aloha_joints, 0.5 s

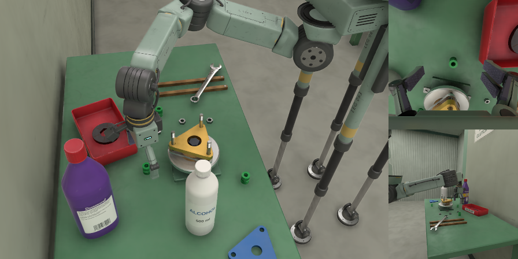R joints 28 106 -90 86 -74 91 51, 764 156 58, 0 0 -100, 13 -99 0, 117. Torso joints 511. Base. Camera 847 765 816, -22 -64 -73, -95 31 2
[0.493, 1.846, -1.567, 1.510, -1.293, 1.592, 0.891, 0.97, 0.511, 0.000, 0.000, 0.000]

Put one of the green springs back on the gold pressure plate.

[0.494, 1.826, -1.587, 1.525, -1.312, 1.568, 0.897, 0.60, 0.511, 0.000, 0.000, 0.000]
